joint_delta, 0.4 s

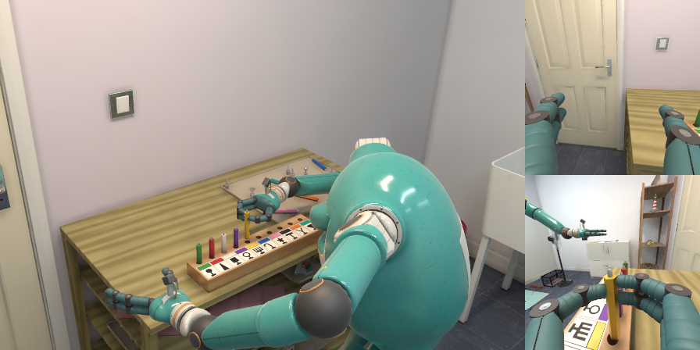R joints 8 54 -11 127 121 -29 19, 392 -122 133, 42 91 -4, 91 -42 0, 10, tips 0 -15 129, 12 12 130, -12 12 130. L joints 66 104 -82 115 -99 -34 -87, 536 332 205, 83 -55 -5, -55 -83 -6, 126, tips 0 75 145, 12 -74 147, -12 -74 147. Torso joints 450. Base. Camera 102 1246 977, 16 -88 -45, -98 -19 3

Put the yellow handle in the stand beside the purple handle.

R493484493497492498481490t500513492i500489494m500490495 B500500500
